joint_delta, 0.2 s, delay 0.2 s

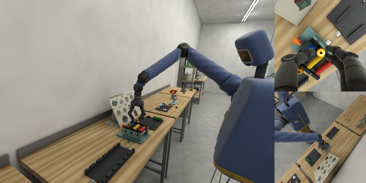R joints 125 8 -133 100 -48 28 -51, 764 31 983, 0 0 -100, -64 -77 0, 32, tips 0 -28 177, 15 26 178, -15 27 178. Torso joints 656. Base. Camera 124 909 1455, 58 -79 -21, -80 -60 5

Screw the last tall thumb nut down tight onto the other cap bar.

R542462431509594526053501t500500500i500500500m500500500 B500500500
